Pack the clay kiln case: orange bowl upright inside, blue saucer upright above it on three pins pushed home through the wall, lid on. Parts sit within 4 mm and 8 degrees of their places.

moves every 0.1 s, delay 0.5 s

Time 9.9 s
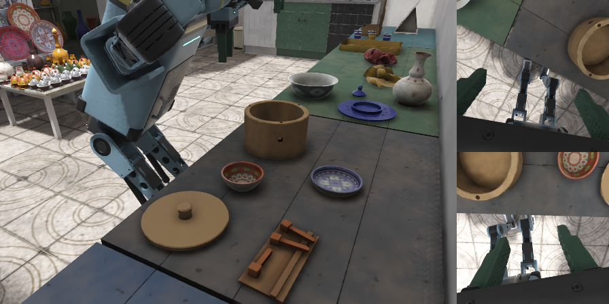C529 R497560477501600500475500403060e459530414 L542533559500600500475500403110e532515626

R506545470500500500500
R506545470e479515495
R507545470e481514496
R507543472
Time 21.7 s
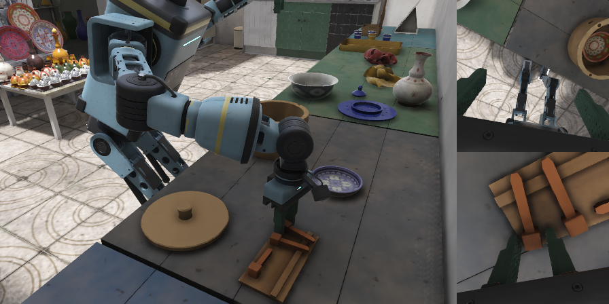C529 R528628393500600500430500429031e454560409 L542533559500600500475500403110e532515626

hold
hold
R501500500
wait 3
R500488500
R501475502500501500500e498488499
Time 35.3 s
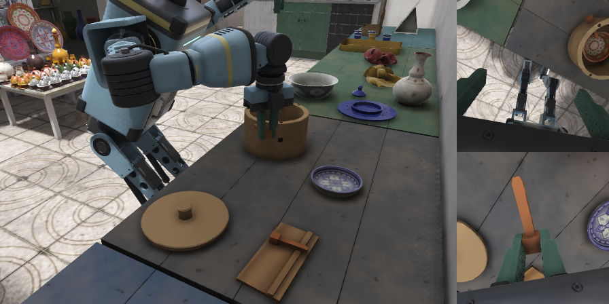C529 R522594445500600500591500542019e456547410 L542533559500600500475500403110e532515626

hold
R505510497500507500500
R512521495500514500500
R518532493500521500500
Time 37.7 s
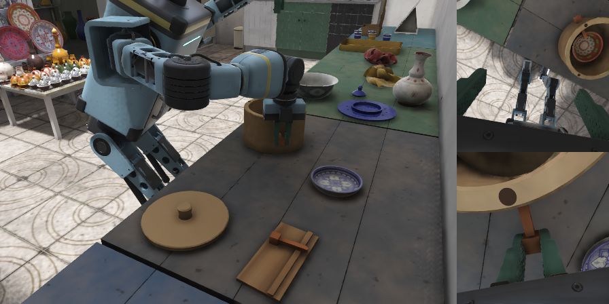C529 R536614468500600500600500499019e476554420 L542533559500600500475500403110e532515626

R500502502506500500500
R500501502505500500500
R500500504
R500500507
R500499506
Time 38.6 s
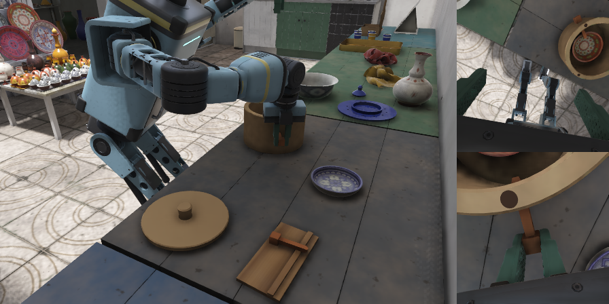C529 R537616470500600508600500500019e475556420 L542533559500600500475500403110e532515626

R499499517
R500499515e508497506
R500499513
R500499509
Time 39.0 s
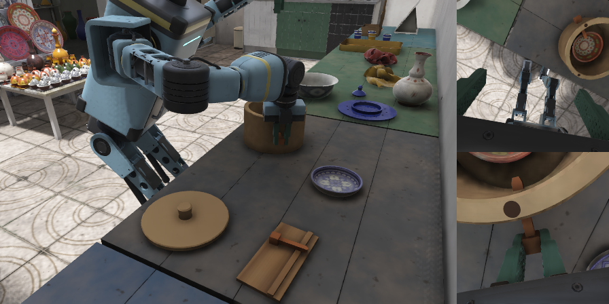C529 R537615472500600508600500500019e476556420 L542533559500600500475500403110e532515626

R500499505501500500500
hold
hold
hold
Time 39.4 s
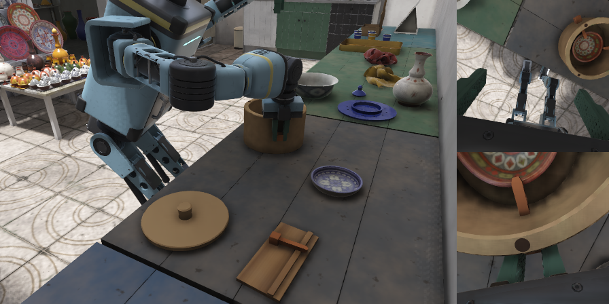C529 R537615478500600508600500500019e480555423 L542533559500600500475500403110e532515626

R500500503500500500521
hold
R499500501
hold
R499494498
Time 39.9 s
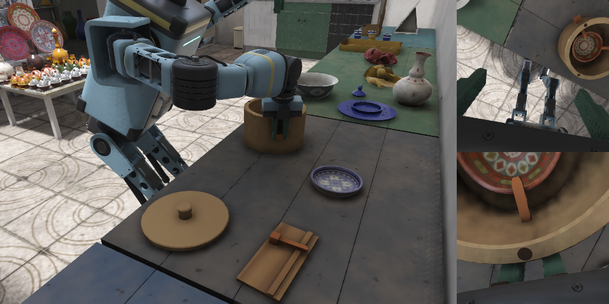C529 R537615479500600508600500500019e480555423 L542533559500600500475500403110e532515626

R500484493
R501470491
R501457493
R499458491500493500500
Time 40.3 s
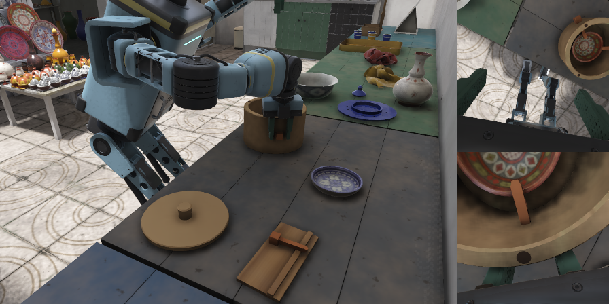C529 R537615479500600507600500500040e480555423 L542533559500600500475500403110e532515626

R497471484500481500500
R496487476500469501500
R495500470499461501500e487499491
R495507466499458500500e485502490
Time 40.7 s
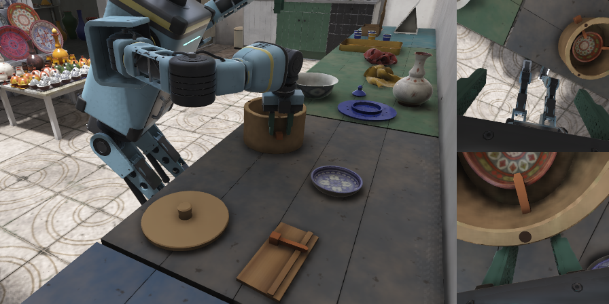C529 R537606477500600508600500500040e479550422 L542533559500600500475500403110e532515626

R494508466499456499500e483504489
R494509466500456500500e484505490
R495509466500456500500e485505491
R495508465500456499500e485503492
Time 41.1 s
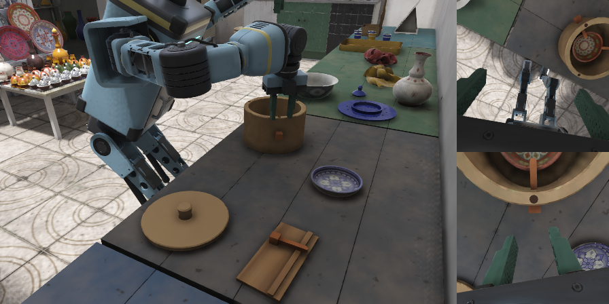C529 R535595469497600507594500533040e474548419 L542533559500600500475500403110e532515626

R495507466500456499500
R495507466500456499500
R495509467500456500500
R495508466500455499500
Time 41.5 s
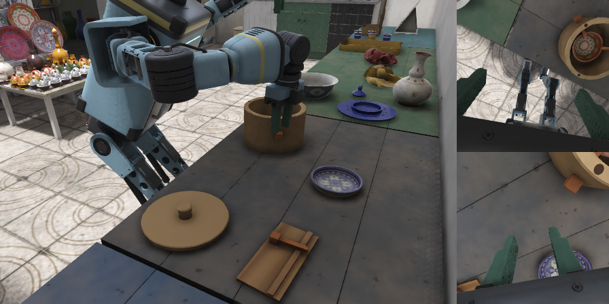C529 R532599454495600504556500583040e467550415 L542533559500600500475500403110e532515626

R495508467500456499500
R495508466500456499500
R496507467501456500500
R495508466501456500500
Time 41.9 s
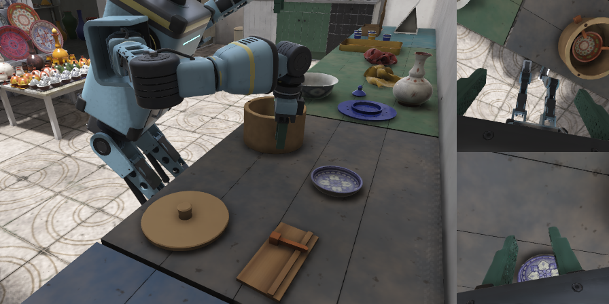C529 R530603440495600500494499600040e461551411 L542533559500600500475500403110e532514626

R495508467501456500500e488499496
R495508467501456500500
R496507467501456500500
R495508467501456500500
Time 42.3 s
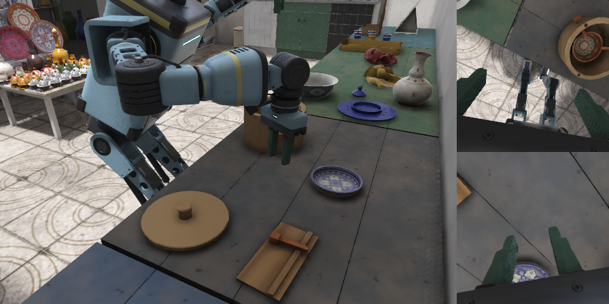C529 R528606425497600498435500576040e454553409 L542533559500600500475500403110e532514626

R495508467501456500500
R495508467501455500500
R495508467501455500500
R495508468501457501500
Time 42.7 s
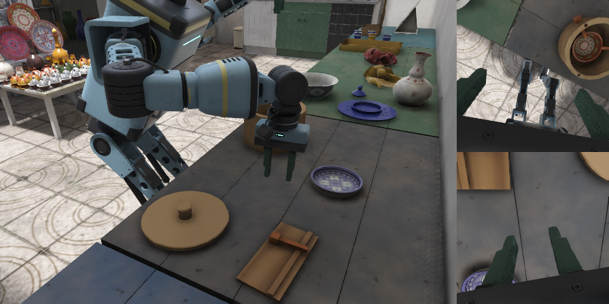C529 R526609411499600498402499521040e449553408 L542533559500600500475500403110e532515626

R495507469500459501500
R496508475500465500500e504499500
R497509482500475500500
R498507489500485500500
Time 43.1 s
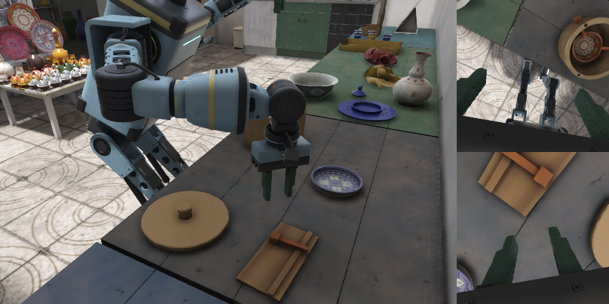C529 R523613396500600499410500457040e447555407 L542533559500600500475500403110e532514626

hold
R500501499
hold
hold
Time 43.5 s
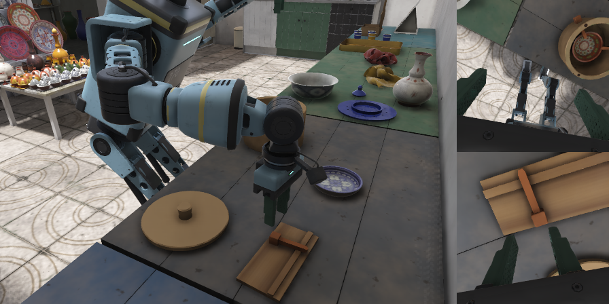C529 R521616384500600500446500416040e448555407 L542533559500600500475500403110e532515626

R500511502500502500491
R500521503500504500500
R500524502
R500520501
R499512500
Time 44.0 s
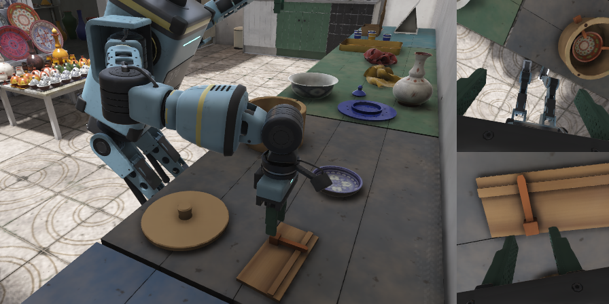C529 R521618383500600500453500412040e448556407 L542533559500600500475500403110e532515626

R500504500
hold
R500500500500500500469
hold
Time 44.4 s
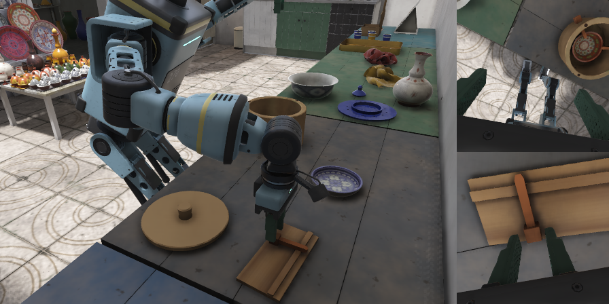C529 R521626383500600500450500413031e449559408 L542533559500600500475500403110e532515626

hold
hold
hold
hold
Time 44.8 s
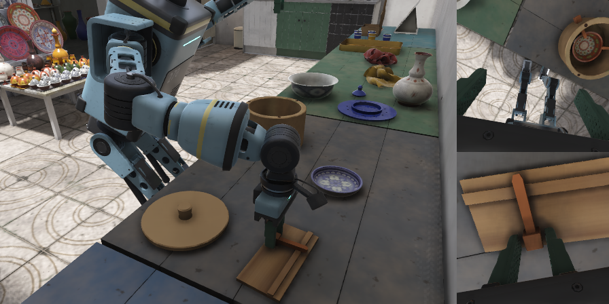C529 R521628383500600500450500413030e449559408 L542533559500600500475500403110e532515626

R500487500
R500474502
R498467512500502500500
R496467525500503500500
R493475539500504500500
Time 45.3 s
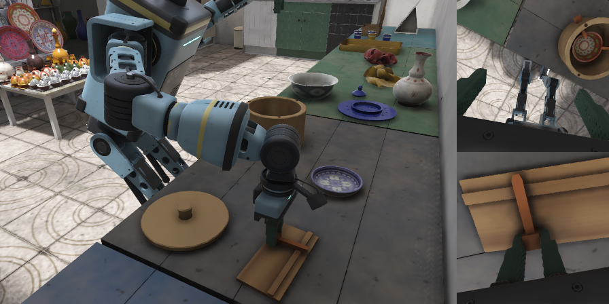C529 R521628383500600500450500413019e449559408 L542533559500600500475500403110e532515626

R491485549500505500500
R490491554501506500500
R490491556501506500500e493496499
R489492556501506501500e495494499
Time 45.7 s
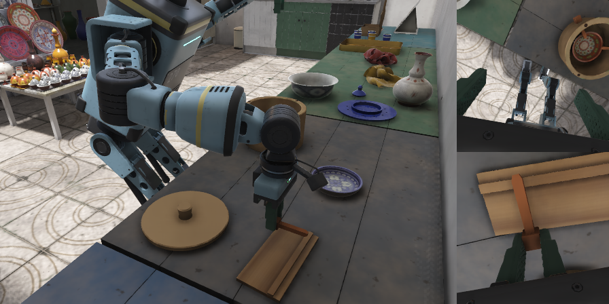C529 R520614391501600500448500415019e445555407 L542533559500600500475500403110e532515626

R490492556501506501500
R490492556501506500500
R490490556501506500500
R489491556501506500500
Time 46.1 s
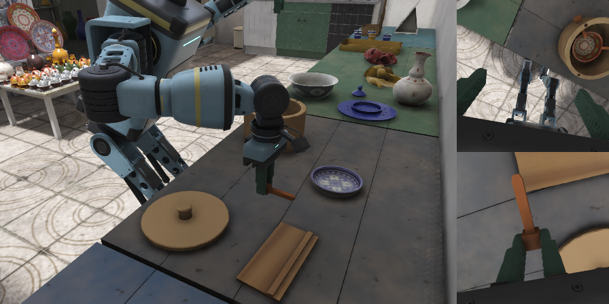C529 R516610411501600499441500419019e439554406 L542533559500600500475500403110e532514626

R490492556500506500500
R490491556500506500500
R490491555501506501500e528494507
R490491555501506501500e533493510
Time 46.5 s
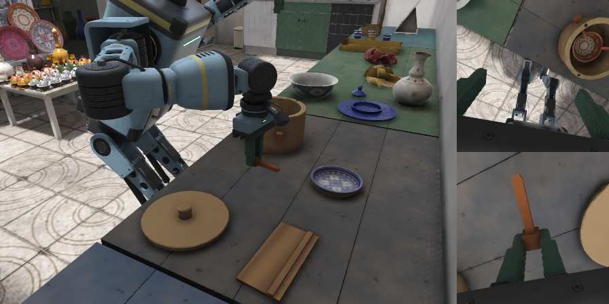C529 R512606435500600500434500425019e440552406 L542533559500600500475500403110e532515626

R490491556501506500500e536493513
R490491556501506500500e541493518
R490491555500506500500e544493521
R490492554500506500500e545492525
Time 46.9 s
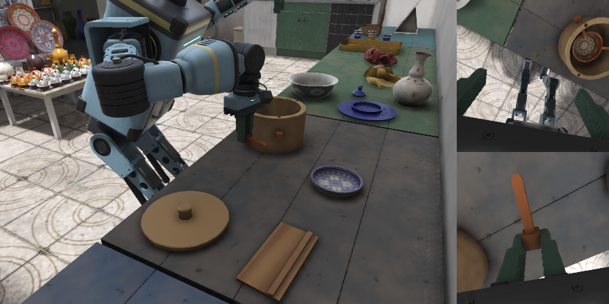C529 R508602458500600499428500431019e450551408 L542533559500600500475500403110e532515626

R490490555501506500500e546489532
R490491555501506500500e546489538
R490491555500506500500e545488542
R490492553500506500500e541487546
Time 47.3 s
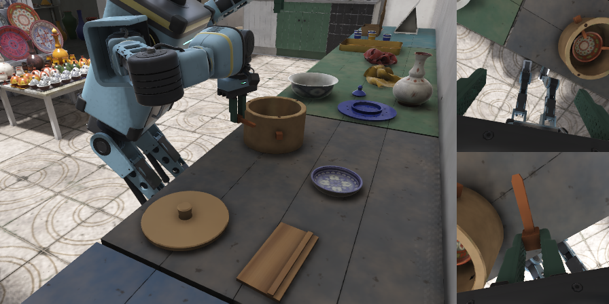C529 R503598482500600499422500437019e468548415 L542533559500600500475500403110e532515626

R491493549501505500500e533487544
R493495539501504500500e524490538
R495496527501503500500e515493527
R497499514e508500515
